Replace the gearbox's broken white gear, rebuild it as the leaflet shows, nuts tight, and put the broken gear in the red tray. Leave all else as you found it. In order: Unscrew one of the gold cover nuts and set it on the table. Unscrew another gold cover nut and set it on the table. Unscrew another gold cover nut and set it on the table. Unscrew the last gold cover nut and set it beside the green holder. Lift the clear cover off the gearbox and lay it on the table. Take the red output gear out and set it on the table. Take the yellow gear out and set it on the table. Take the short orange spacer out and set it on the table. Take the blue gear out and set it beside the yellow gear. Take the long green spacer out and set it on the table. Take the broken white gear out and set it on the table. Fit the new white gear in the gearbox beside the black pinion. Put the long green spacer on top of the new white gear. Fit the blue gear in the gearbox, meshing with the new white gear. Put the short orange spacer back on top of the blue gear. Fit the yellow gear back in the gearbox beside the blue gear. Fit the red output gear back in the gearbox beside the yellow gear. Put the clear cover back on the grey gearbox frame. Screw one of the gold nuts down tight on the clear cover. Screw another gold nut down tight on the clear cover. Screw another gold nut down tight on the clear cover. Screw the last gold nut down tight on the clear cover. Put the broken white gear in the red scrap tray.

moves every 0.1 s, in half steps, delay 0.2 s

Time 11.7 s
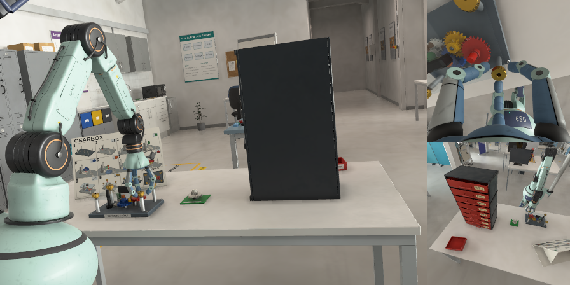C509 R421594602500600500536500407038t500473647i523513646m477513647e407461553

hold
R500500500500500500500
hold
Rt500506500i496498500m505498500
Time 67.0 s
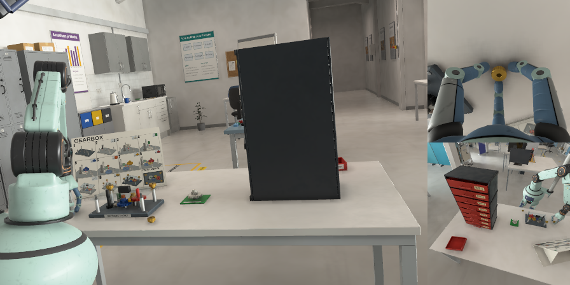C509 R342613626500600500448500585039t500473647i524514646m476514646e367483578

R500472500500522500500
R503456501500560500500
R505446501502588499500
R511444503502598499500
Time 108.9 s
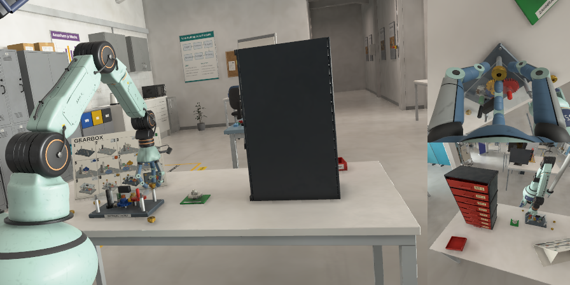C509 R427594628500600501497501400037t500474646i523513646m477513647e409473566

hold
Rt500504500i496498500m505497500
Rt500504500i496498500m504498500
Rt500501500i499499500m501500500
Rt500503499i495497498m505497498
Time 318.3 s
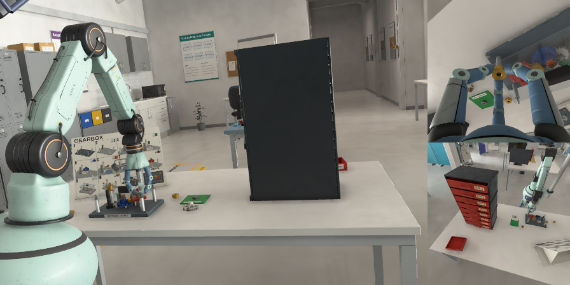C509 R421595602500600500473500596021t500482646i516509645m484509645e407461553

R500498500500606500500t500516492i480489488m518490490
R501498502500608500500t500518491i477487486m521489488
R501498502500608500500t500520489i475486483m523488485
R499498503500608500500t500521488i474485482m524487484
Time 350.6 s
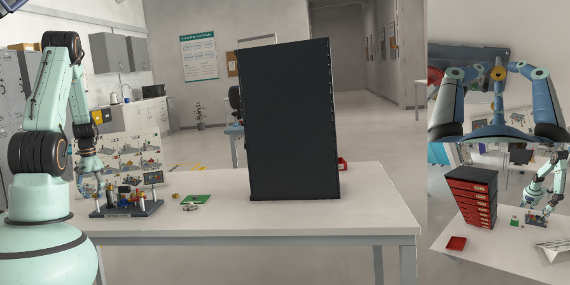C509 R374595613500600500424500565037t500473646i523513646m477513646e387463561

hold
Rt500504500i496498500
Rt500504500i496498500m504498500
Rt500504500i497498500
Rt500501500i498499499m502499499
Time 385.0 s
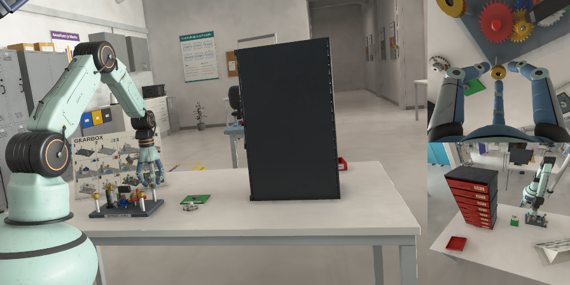C509 R427594628500600501470499595038t500473647i523513647m477514647e409473566

Rt500505500i495497500m505497500
hold
Rt500505500i495497500m505497500
Rt500502499i496498498m503498498
Rt500510496i487493494m512493494
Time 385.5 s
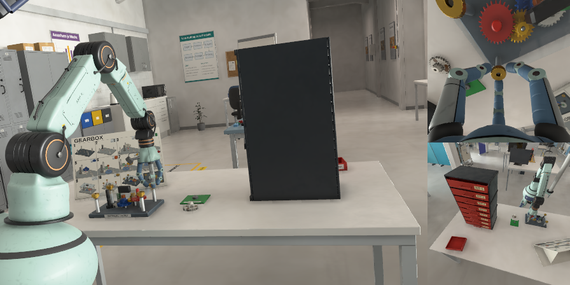C509 R427595628500600501470499595029t500478647i519511647m480511647e409473566

Rt500504499i494497498m505497498
Rt500509497i488493495m512493495
Rt500514493i482489489m519489489
R500500500500524500500t500515492i480488488m520488488
R500500500500568500500t500514493i482489489m519489489
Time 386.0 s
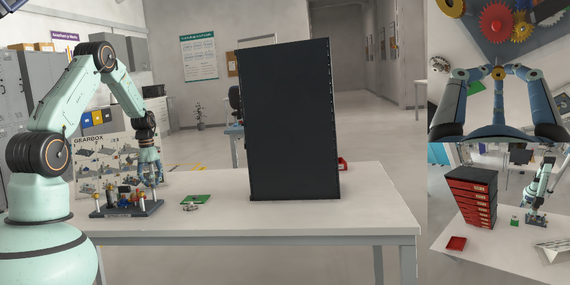C509 R427595628500600501470499595022t500481646i516509646m483510646e409473566

R500498500500598500500
R500498500500608500500t500515493i480488488m520488488
R500500500500608500500t500518491i477487485m522487486
R500498500500608500500t500519490i475486483m524486484
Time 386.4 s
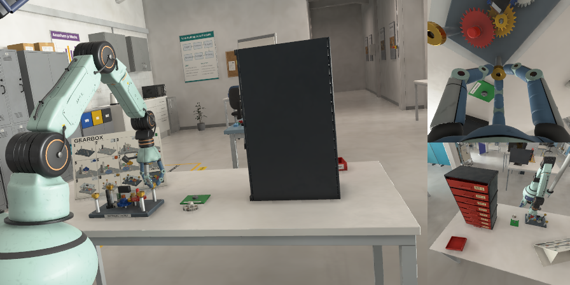C509 R427595628500600501524499597021t500481646i516509646m484509646e409473566

R500498500500608500500
R500500500500608500500i476486484
R500498500500606500500
R498498501500608500500
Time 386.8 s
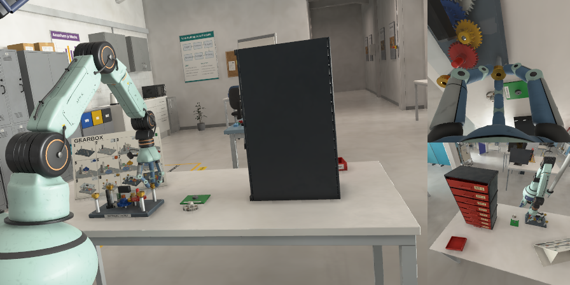C509 R427595628500600500588500548020t500481646i515509646m484509645e409474566

R498498501500608500500
R499498503502608499500
R501498502502600499500
R501498502500582500500
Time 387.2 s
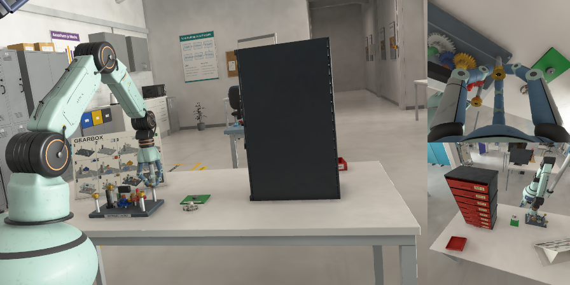C509 R427595628500600500595500468020t500482645i515509646m484509646e409474566

R501498502500562500500
R501498502500546500500i474488484m522485485
R502498503502528499500
R502498503502512499500t500518491i473491484m519483486
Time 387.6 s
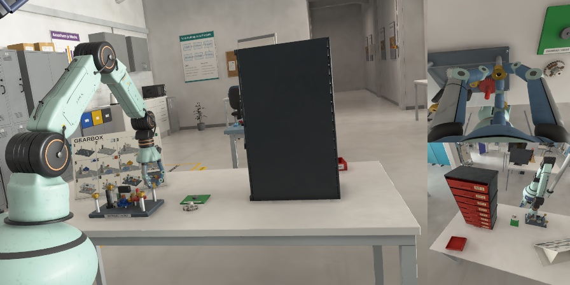C509 R427595628500600500562500422020t500482645i517507646m486511645e409474566

hold
Ri473492484m518481486
hold
R501498502500500500500t500509496i486496494m510491494
Rt500501500i500499500m501500500
Rt500498500i502501500m499501500
Rt500496500i504502500m497501500
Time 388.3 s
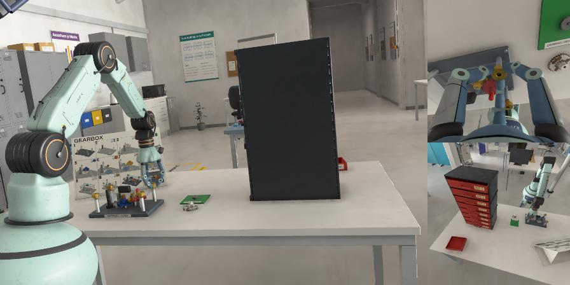C509 R427595628500600501555501416021t500481646i517506646m486512646e409473566

Rt500492500i506505500m493502500
Ri505506500m491501499
Rm494500500
hold
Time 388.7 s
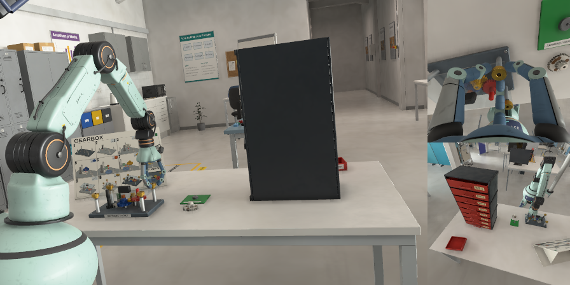C509 R427594628500600501555501416033t500475646i522510646m481515646e409473566

R502496499
R502486499
R504474495500484500500
R513464490500456500500
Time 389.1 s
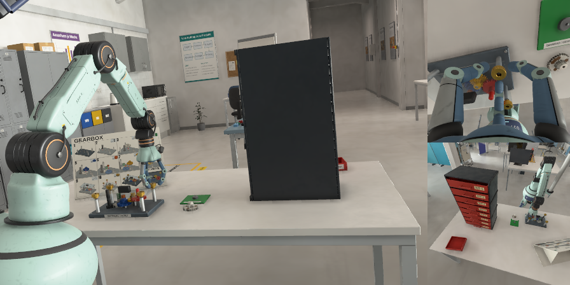C509 R427593628500600501555501417040t500472646i524513646m476515646e409473565

R532466479500432500500
R552478466500414500500
R563490457500404500500
R570498453498398501500
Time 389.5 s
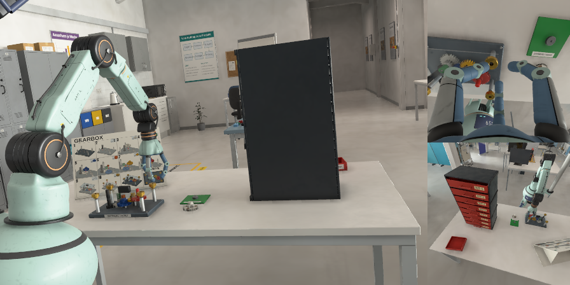C509 R432587625500600501583501444040t500472646i524513646m476514646e410469562

R570502453500396500500
R570504453500396500500
R568512454499396498500
R567526455499394498500
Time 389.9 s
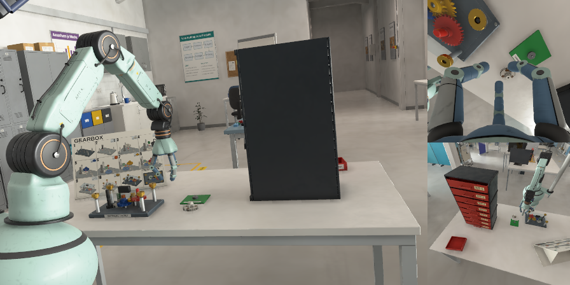C509 R448587615499600501598501518040t500472646i524513646m476514646e416467557

R556542461500398500500
R543556471500402500500
R529558481499412498500
R516550491499430498500
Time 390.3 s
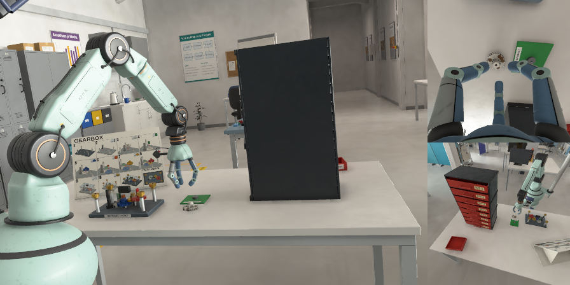C509 R461594606499600501557500582040t500472646i524513646m476514646e423470555

R507538496502452499500
R502522499502472499500
R499510498500486500500
hold
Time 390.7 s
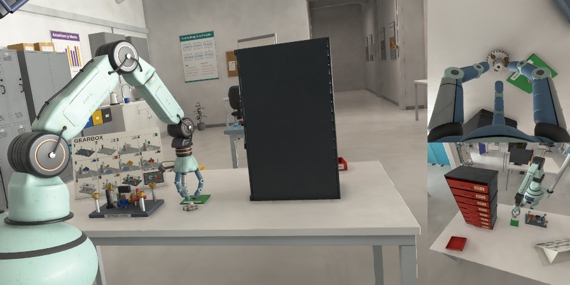C509 R465604604500600501512499599040t500472646i524513646m476514646e428477558

hold
R500500500
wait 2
R501510502499498498500t500501500i497499500m502498500
R501520502t500509497i488494495m511493495
R500522500t500503499i496498499m503497499
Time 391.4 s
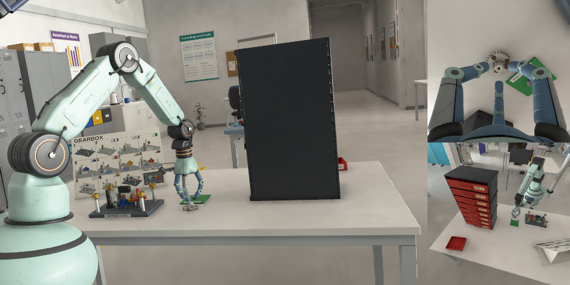C509 R465604604499600500510500600040t500472646i524513646m476514646e429477558

R500520500t500510497i488493495m512493495
R500514500t500500501i500500501m500500501
R500508500t500508497i489494495m511494495
Rt500495503i508505504m493504504
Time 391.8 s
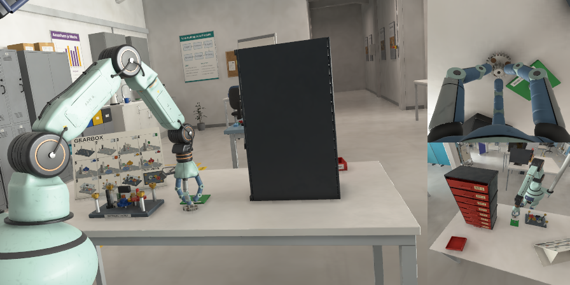C509 R465609604500600500509500600019t500481644i514508643m486508643e430480560

Rm492505504
Rt500493503i511507505m490506505
Rt500497501i505503502m496503502
Rt500505500i496498500m504498500
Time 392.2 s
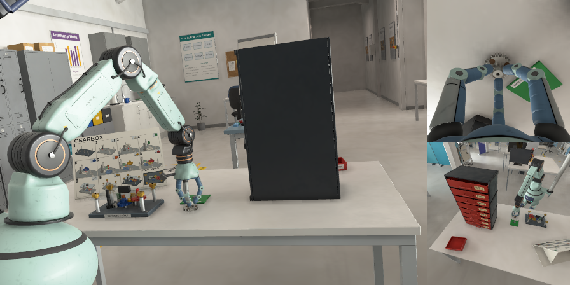C509 R465610604500600500509500600026t500478646i518510645m482510645e430480560

hold
Rt500506500i495497500m505497500
Rt500505500i495497500m505497500
Rt500505500i495497500m505497500
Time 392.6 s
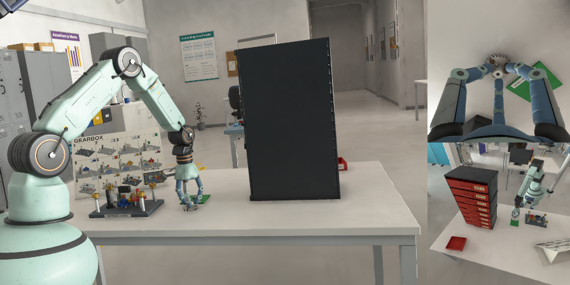C509 R465610604500600500509500600026t500480647i519511647m482511647e430480560

Rt500501500i495497500m501499500
Rt500504498i495497497m506497497
Rt500505497i493496495m508495495
Rt500506497i494496496
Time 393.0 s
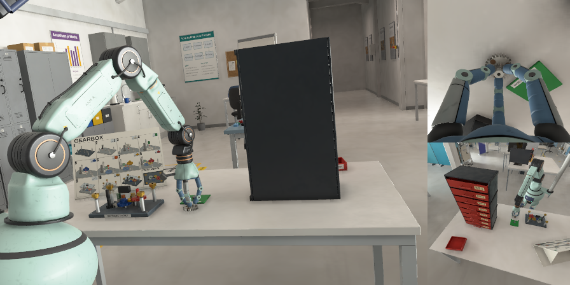C509 R465610604500600500509500600018t500484647i515509648m485509648e430480560

R500498500t500507497i492495496m508496496
R500490500500498500500t500508497i491495496m509495496
R500474500500494500500t500508497i490494495m510494495
R499456498500488500500t500509496i488493494m511493494
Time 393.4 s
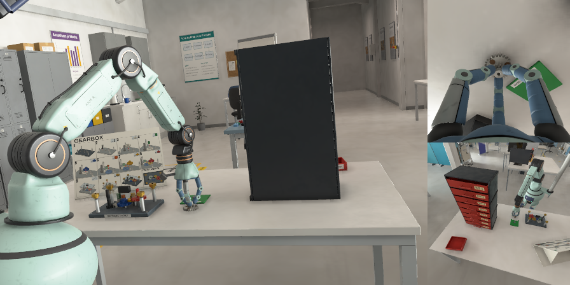C509 R465609604500600500509500600014t500485646i513508646m487508646e430480560

R496436498500484500500i487493493m513492493
R494418494500480500500t500510495i486492492
R488408486500476500500
R482408476498474501500
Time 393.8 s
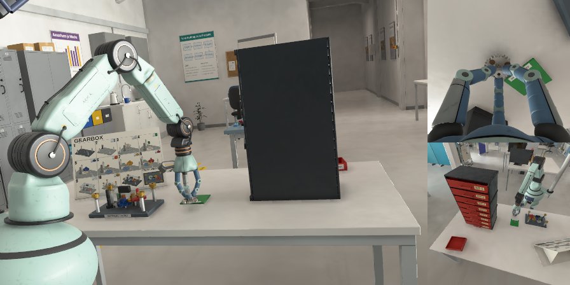C509 R464600604500600500501500600014t500486646i513508646m487508646e427474556

R474422466498474501500
R465440455498476501500
R455464445498478501500
R449484439500478500500i486493492m514492492
